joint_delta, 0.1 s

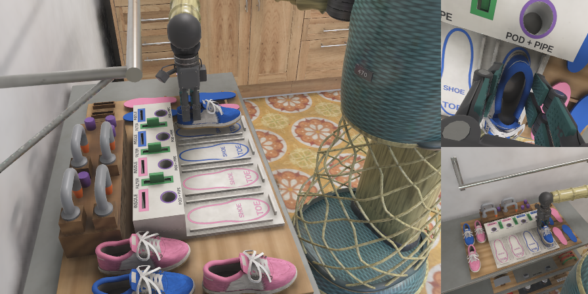R joints 90 60 89 125 -90 -89 84, 599 -230 97, -1 1 -100, -32 -95 0, 43. Torso joints 567. Base. Camera 971 645 721, -37 -69 -63, -88 47 0

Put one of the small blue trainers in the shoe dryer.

R496500495501494506500495
